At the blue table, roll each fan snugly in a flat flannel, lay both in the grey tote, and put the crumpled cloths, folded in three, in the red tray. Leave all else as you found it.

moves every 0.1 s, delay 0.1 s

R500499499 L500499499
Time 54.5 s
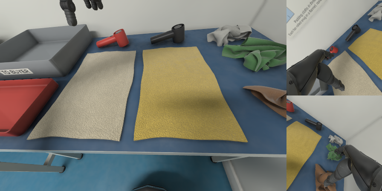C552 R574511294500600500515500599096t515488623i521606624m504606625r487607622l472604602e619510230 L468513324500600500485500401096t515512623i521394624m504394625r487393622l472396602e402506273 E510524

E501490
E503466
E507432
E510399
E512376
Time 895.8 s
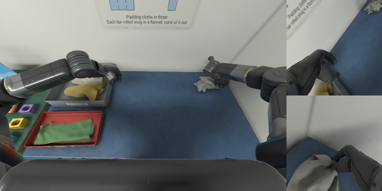C557 R635643369520597511597482486000t515538626i524551626m507552626r490541558l478541552e609560299 L463607341500600500457500410031t515476624i524430625m506430625r490460566l479461559e381566285 E500555

R498500499r499501499
R498500499
R498500499r499501499
R498499500r500501499
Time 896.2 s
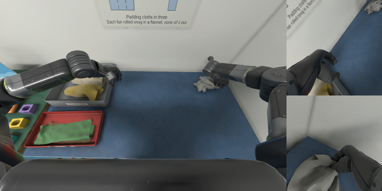C557 R634643369520597511597482486000t515538626i524551626m507552626r490541557l478542551e608561299 L463607341500600500457500410031t515476624i524430625m506430625r490460566l479461559e381566285 E500555

R497499500r500502499
R497499499499501500500
hold
R498499499
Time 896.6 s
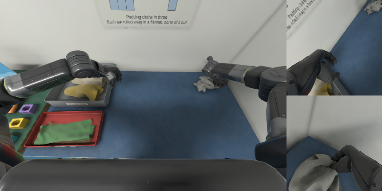C557 R633643369520598510597482486000t515538626i524551626m507552626r490543556l478542551e608561300 L463607341500600500457500410031t515476624i524430625m506430625r490460566l479461559e381566285 E500555

R499499500
hold
hold
R499499499
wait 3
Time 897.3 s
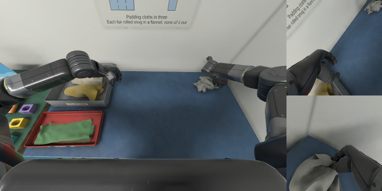C557 R633644369520598510597481486000t515538626i524551626m507552626r490543556l478542551e607561300 L463607341500600500457500410031t515476624i524430625m506430625r490460566l479461559e381566285 E500555

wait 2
R499496498
R498493497
R497489496
R495488495
R495486495
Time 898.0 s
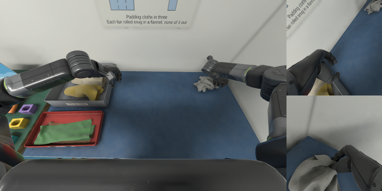C557 R632641368520598510597481486000t515538626i524551626m507552626r490543556l478542551e608560299 L463607341500600500457500410031t515476624i524430625m506430625r490460566l479461559e381566285 E500555

R495486494
R495486494
R495486494
R495486495
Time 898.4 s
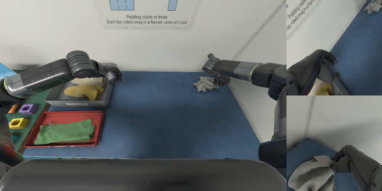C557 R630636366520597510597481486000t515538626i524551626m507552626r490543556l478542551e611556298 L463607341500600500457500410031t515476624i524430625m506430625r490460566l479461559e381566285 E500555

R495485495
R495485495
R495486494
R495486494
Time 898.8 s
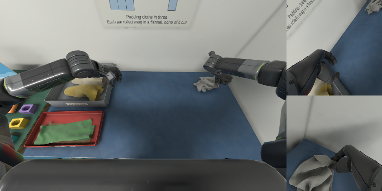C557 R629631364520597510597481486000t515538626i524551626m507552626r490543556l478542551e613553296 L463607341500600500457500410031t515476624i524430625m506430625r490460566l479461559e381566285 E500555

R495486494
R496488495
R497491497
R499495498
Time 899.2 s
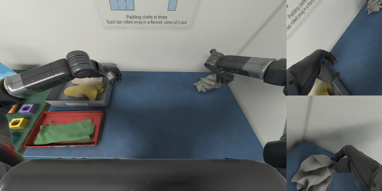C557 R627627362520597510597481486000t515538626i524551626m507552626r490543556l478542551e615550294 L463607341500600500457500410031t515476624i524430625m506430625r490460566l479461559e381566285 E500555

R499497499
hold
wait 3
R499490498500498500500
R498480497500495501500
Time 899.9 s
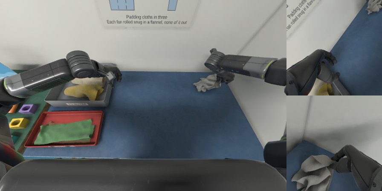C557 R627626362520598510597482486000t515538626i524551626m507552626r490543556l478542551e615550294 L463607341500600500457500410031t515476624i524430625m506430625r490460566l479461559e381566285 E500555

R496467495500492503500
R494459494500489504500e516477480
R492455493500488505500
R490455493500488505500
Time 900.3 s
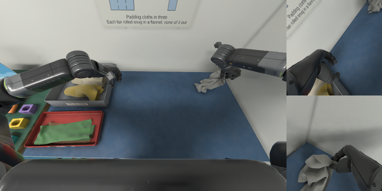C557 R625614361515598512599485497000t515538626i524551626m507552626r490543556l478542551e620544288 L463607341500600500457500410031t515476624i524430625m506430625r490460566l479461559e381566285 E500555

R489457494500488504500
R488457495500487504500
R486458495500487504500
R485459494500488504500
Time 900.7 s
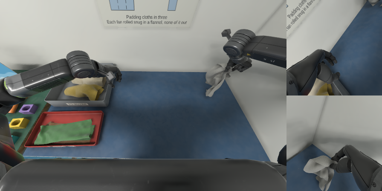C557 R621597359507599514599491514000t515538626i524551626m507552626r490543556l478542551e625538280 L463607341500600499457500410031t515476624i524430625m506430625r490460566l479461559e381566285 E500555

R484461494501488504500
R484461495501487504500
R483463495501487504500
R482464495501487504500
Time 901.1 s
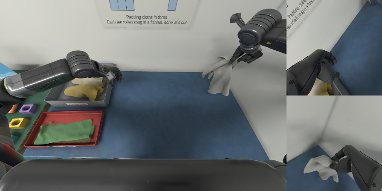C557 R614583358500599515595496530000t515538626i524551626m507552626r490543556l478542551e628534274 L463607341500600500457500410031t515476624i524430625m506430625r490460566l479461559e381566285 E500555

R481466496501487504500
R481466497502487504500e502491491
R479468497502487504500
R477469496503487504500
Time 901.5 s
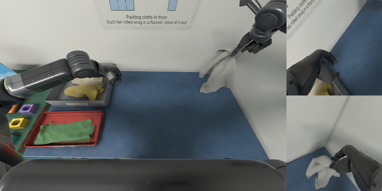C557 R607570356492598516589500546000t515538626i524551626m507552626r490543556l478542551e630532270 L463607341500600500457500410031t515476624i524430625m506430625r490460566l479461559e381566285 E500555

R474470496503487503500
R471470496504487503500
R469470497504486503500
R468471497504486504500
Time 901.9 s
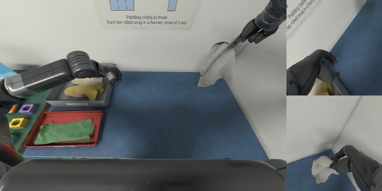C557 R597559355484597519579501561000t516537626i524551626m507552626r490543556l478542551e630529268 L463607341500600500457500410031t515476624i524430625m506430625r490460566l479461559e381566285 E500555

R466472497504486504500
R464473497504486504500
R463474497504486504500e494488503
R463475497504487504500
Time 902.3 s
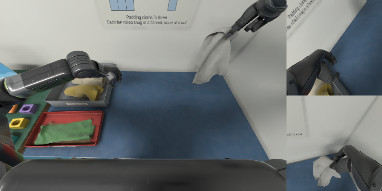C557 R583549355476595520567501575000t516537626i524551626m507551626r490543556l478542551e629526269 L463607341500600500457500410031t515476624i524430625m506430625r490460566l479461559e381566285 E500555

R462476497504487504500
R462477497504486504500
R463479497504486504500
R463480498503487504500
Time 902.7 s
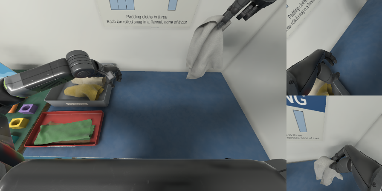C557 R569539354468593519552500585000t516537626i524551626m507551626r490543556l478542551e626522271 L463607341500600500457500410031t515476624i524430625m506430625r490460566l479461559e381566285 E500555

R463481498503487505500
R463482498502487505500
R463484498502487505500e491491509
R462485498502487505500
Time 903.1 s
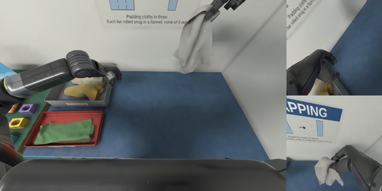C557 R554532353459590516537500593000t516537626i524551626m507551626r490543556l478542551e623519274 L463607341500600500457500410031t515476624i524430625m506430625r490460566l479461559e381566285 E500555

R462485498502487505500
R462486498502488505500
R461487498501488505500
R460487498501487505500
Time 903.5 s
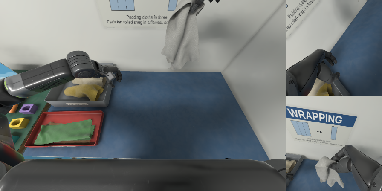C557 R539527352452587511521499598000t517537626i524551626m507551626r490543556l478542551e618516279 L463607341500600500457500410031t515476624i524430625m506430625r490460566l479461559e381566285 E500555

R459488498500487505500t504545476
R460489498501488505500e484495515
R467492498500490505500e486495512
R476494499500493504500
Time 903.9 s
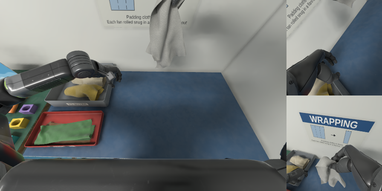C557 R524523352445584503504499600000t517537626i524551626m507551626r490543556l478542551e612514286 L463607341500600500457500410031t515476624i524430625m506430625r490460566l479461559e382566285 E500555

R487496499500496502500
hold
hold
R501499498500500501500
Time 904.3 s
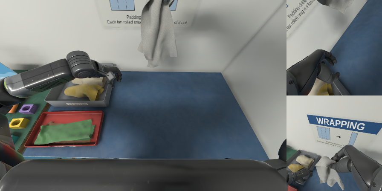C557 R519522352443582500499500600000t517537626i524551626m507551626r490543556l478542551e609513288 L463607341500600500457500410031t515476624i524430625m506430625r490460566l479461559e382566285 E500555

hold
hold
R500499499
hold
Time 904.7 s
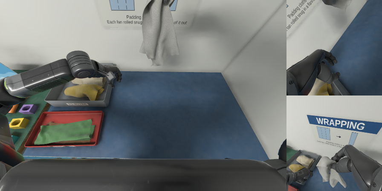C557 R519522351443582499499500600000t517537626i524551626m507551626r490543556l478542551e609513288 L463607341500600500457500410031t515476624i524430625m506430625r490460566l479461559e382566285 E500555

hold
hold
hold
hold
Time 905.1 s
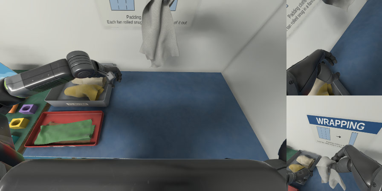C557 R519522352443582499499500600000t517537626i524551626m507551626r490543556l478542551e609513288 L463607341500600500457500410031t515476624i524430625m506430625r490460566l479461559e382566285 E500555

hold
hold
hold
hold
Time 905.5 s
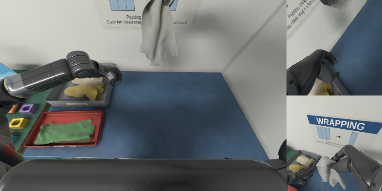C557 R519522352443582499499500600000t517537626i524551626m507551626r490543556l478542551e609513288 L463607341500600500457500410031t515476624i524430625m506430625r490460566l479461559e382566285 E500555

hold
hold
hold
L501497500499499497500
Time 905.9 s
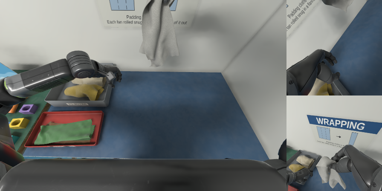C557 R519522352443582499499500600000t517537626i524551626m507551626r490543556l478542551e609513288 L463607341500600500457500410031t515476624i524430625m506430625r490460566l479461559e382566285 E500555

L502494500499498494500
L502491501498497489500
L503490502497496486500
L503489502497496484500
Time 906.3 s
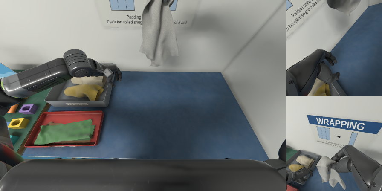C557 R519522352443582499499500600000t517537626i524551626m507551626r490543556l478542551e609513288 L464605342510599498460502409031t515476624i524430625m506430625r490460566l479461559e380566283 E500555

L504489502497496484500
L504488502497496485500
L504489502496496485500
L504489502496495484500
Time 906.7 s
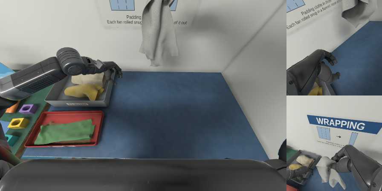C557 R519522352443582499499500600000t517537626i524551626m507551626r490543556l478542551e609513288 L467601343531595494465506406031t515476624i524430625m506430625r490460566l479461559e378567280 E500555

L504489502496495484500
L504489502497495484500
L504489502497496484500
L504490502497496484500
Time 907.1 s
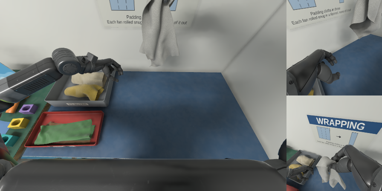C557 R519522352443582499499500600000t517537626i524551626m507551626r490543556l478542551e609513288 L469597344550586493473508404031t515476624i524430625m506430625r490460566l479461559e376568276 E500555

L505489502497496484500
L505490502497496484500
L505489502496495484500
L504490501496495484500
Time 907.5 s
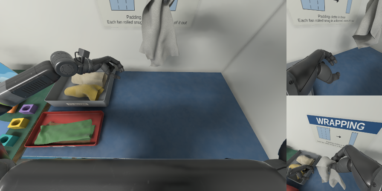C557 R519522352443582499499500600000t517537626i524551626m507551626r490543556l478542551e609513288 L471593345568573492480508402031t515476624i524430625m506430625r490460566l479461559e375569273 E500555

L505490501497496485500
L505490501497496485500
L506490501497496484500
L505490502496495484500e499503496
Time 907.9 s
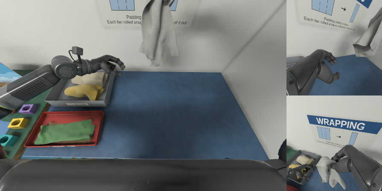C557 R519522352443582499499500600000t517537626i524551626m507551626r490543556l478542551e609513288 L473588346582557494487507401031t515476624i524430625m506430625r490460566l479461559e375571271 E500555

L505491502496495484500
L506491501497496484500
L506491501497496484500
L506490501497496484500
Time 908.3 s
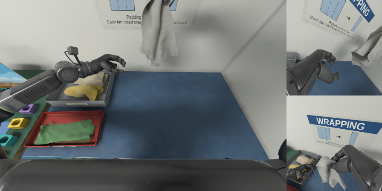C557 R519522352443582499499500600000t517537626i524551626m507551626r490543556l478542551e609513288 L476584347592538496494504400031t515476624i524430625m506430625r490460566l479461559e374573269 E500555

L506490501496496485500
L505492500497497487500
L504494500498497491500
L502496500499498495500
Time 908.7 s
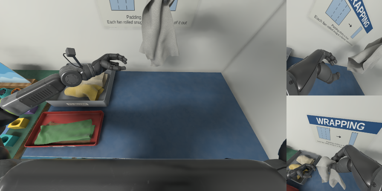C557 R519522352443582499499500600000t517537626i524551626m507551626r490543556l478542551e609513288 L478581348598520500500501400031t515476624i524430625m506430625r490460566l479461559e375576269 E500555

hold
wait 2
E500492
E500473
E500453
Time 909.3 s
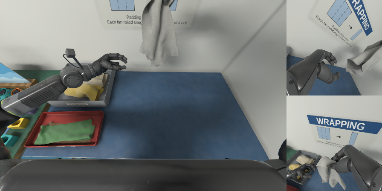C556 R519522352443582499499500600000t517537626i524551626m507550626r490543556l478542551e609513288 L478580348598517501501500400031t515476624i524430625m506430625r490460566l479461559e376577269 E500555

E500446
E500459
hold
hold
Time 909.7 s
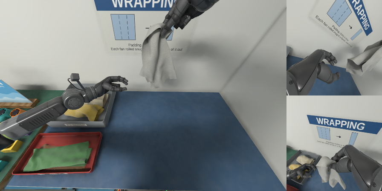C545 R519526349443582499499500600000t517537626i524551626m507551626r490543556l478542551e609517286 L478583345598518501501500400031t515476624i524430625m506430625r490460566l479461559e375581266 E500544

hold
hold
hold
hold
L504497497500499500500t500498500i500501500m500501500
